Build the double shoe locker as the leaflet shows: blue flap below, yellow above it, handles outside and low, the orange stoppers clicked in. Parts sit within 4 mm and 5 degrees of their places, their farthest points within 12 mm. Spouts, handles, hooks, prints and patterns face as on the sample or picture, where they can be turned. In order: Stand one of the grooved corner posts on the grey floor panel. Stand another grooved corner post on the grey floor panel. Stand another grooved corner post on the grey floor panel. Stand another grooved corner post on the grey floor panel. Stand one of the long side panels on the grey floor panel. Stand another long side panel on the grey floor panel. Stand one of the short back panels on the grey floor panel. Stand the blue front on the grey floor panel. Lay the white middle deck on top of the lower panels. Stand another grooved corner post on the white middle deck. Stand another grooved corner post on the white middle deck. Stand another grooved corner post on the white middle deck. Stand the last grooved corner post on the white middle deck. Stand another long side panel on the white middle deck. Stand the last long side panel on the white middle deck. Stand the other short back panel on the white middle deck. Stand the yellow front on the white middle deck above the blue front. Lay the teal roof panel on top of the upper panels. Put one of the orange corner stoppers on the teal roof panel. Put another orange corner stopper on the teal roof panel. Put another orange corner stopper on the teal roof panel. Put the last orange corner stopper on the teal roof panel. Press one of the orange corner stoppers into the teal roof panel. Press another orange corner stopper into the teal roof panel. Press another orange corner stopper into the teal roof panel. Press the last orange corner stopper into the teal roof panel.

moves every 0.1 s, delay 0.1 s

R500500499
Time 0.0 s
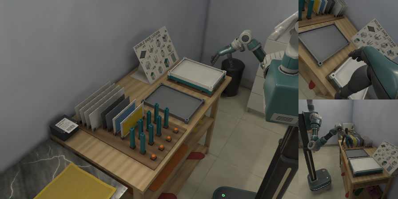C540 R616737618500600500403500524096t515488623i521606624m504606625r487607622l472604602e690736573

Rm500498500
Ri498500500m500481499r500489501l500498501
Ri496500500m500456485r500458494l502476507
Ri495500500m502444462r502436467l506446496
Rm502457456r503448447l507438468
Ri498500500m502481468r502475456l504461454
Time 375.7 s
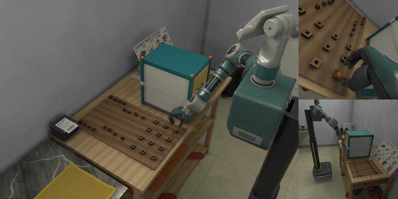C540 R541789539500600499417501555030t515525624i524570625m506569625r490540566l479539559e615685559

R501513498
R501519498
R501520498
R501517498501500501500e494510496
R500512499
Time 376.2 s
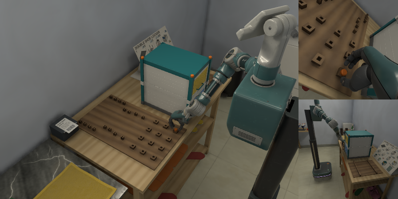C540 R541797539500600499417501556030t515525624i524570625m506569625r490540566l479539559e614690558

hold
R500501499
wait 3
Rt500502500i500497500m500497500
Rt500504500i500495500m500495500
Rt500504500m500495500
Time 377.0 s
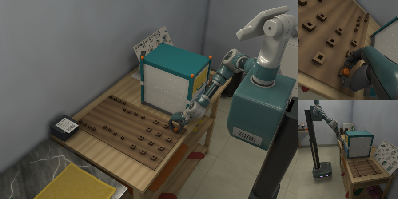C540 R541799539499600500417500556028t515525624i524568625m506568625r490540566l479539559e612692557

Rt500504500i500495500m500495500
Rt500504500i500495500m500495500
Ri500495500m500499500
Rt499504500i500495500
Rt499504500i500495500
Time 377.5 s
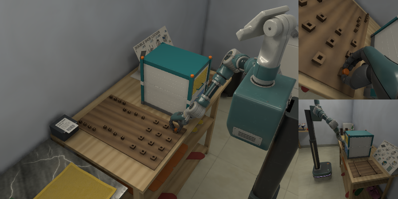C540 R541799539499600500417500555016t516531624i524561625m506563626r490540566l479539559e612691557

Rt500499500i500499500m500499500
Rt501503499i499497499m500497499
R501499499t502506498i499496498m500495498r500500497l501500498
R501493499m500496498
R501484499t501507498i499495498m500495498l501500497
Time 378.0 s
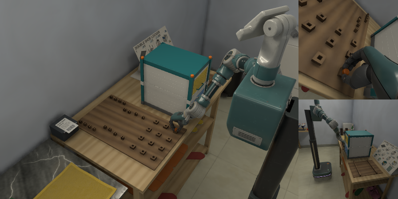C540 R541799539499600500417500555013t515533624i524560626m506562625r490540564l479539558e612691557

R500473499r500500497l500500497
R500465499i499496499m500497499
R500457499r500500497l500500498e511473509
R500450498r500500497l500501498e512469509
R499447498
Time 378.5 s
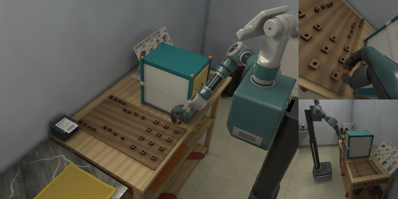C540 R541782539499600500417499555012t516533624i524559625m506561625r490540560l479539555e617683560

R500446498
R500446499499500499500r499501499l500501499
R500446499e518473503
R500447498e516473502
R500447498r500502499e517475501
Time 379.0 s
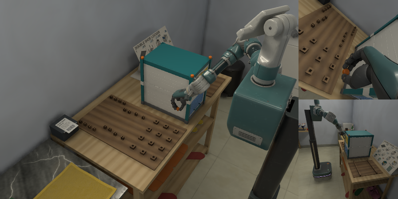C540 R541754539500600499417500555012t516533624i524559625m506561625r490541558l478541553e626669563

R500446499e517478499
R500446499e518480499
R500446499
R500447498
R500448498
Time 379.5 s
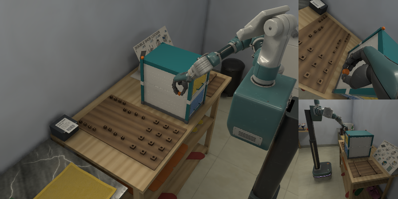C540 R541727539500600500417500555012t516533624i524559625m506561625r490543557l478541552e634658563

R500450498
R500457499e509486498
R500465499e506487498
R500474499
R500482498
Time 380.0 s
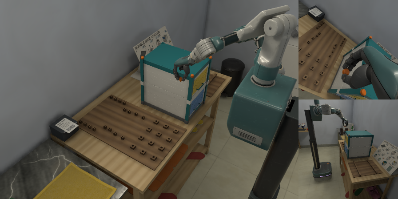C540 R541705540500600500417500555012t516533624i524559625m506561625r490543557l478541552e638650561

R500490498
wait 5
R500500498
hold
hold
Rm500498500
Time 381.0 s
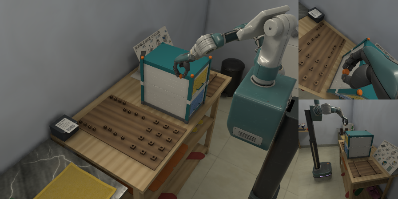C540 R541701539500600500417500555012t516533624i524559625m506561625r490543557l478541552e638649561

hold
B501499499
B507493492
B518483479
B530473465
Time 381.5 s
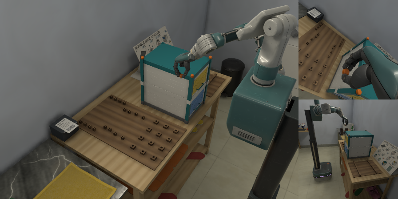C540 R542701541500600500417500556012t515533624i524559625m507561626r490543557l478541552e638649562

R500502504 B537467458
B535468460
B527476470
B513488485
hold
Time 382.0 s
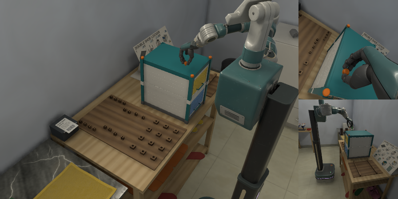C540 R551702573500600499425501567012t515533624i524559625m507561626r490543557l478541552e650649578

hold
hold
hold
hold
hold
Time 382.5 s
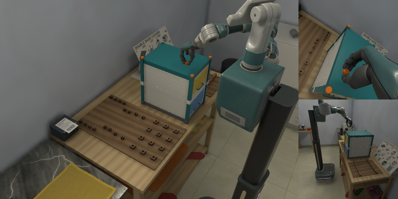C540 R551701570500600500425500566012t515533624i524559625m507561626r490543557l478541552e650649579

hold
hold
hold
hold
R497500508
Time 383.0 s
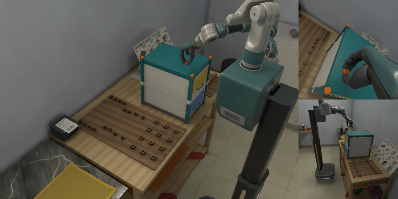C540 R551701570500600500425500566012t515533624i524559625m507561626r490543557l478541552e650649579

R494501518500499500500
R490502531
R486503539500498500500
R484503545
R483503548501498501500
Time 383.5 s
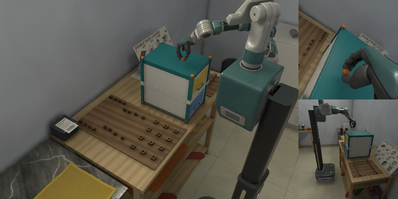C540 R546703585500600499424501565012t515533624i524559625m507561626r490543557l478541552e649650579

R484503549501497501500e486499504
R484502549e485496504
R484502548501498500500
R483502548501498500500
R483502548501498500500
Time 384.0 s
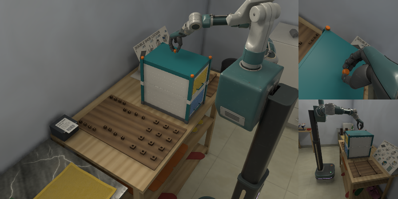C540 R538704611500600500421500562012t515533624i524559625m507561626r490543557l478541552e641649582

R483503549500498501500
R484503549501498501500
R484502548501498501500
R484502547501498500500e458505502
R484502545501498500500
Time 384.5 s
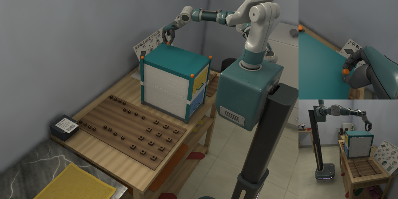C540 R529706637499600500419500559012t515533624i524559625m507561626r490543557l478541552e625651584

R486502539501498500500
R489504531
R494507517501499501500
R498509506
R501506499
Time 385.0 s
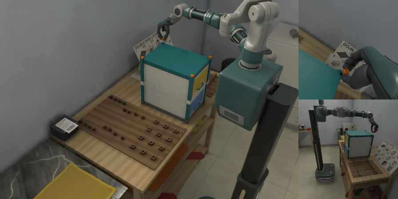C540 R523709653499600500417499556012t515533624i524559625m507561626r490543557l478541552e605656583

hold
hold
hold
hold
hold
R501498497
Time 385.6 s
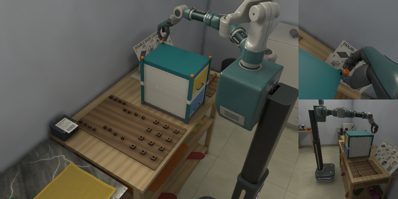C540 R523711653499600500417499556012t515533624i524559625m507561626r490543557l478541552e604657583

R501498496
Rt500506499m499497499
hold
hold
R500502498501500499500
R500506498502499499500
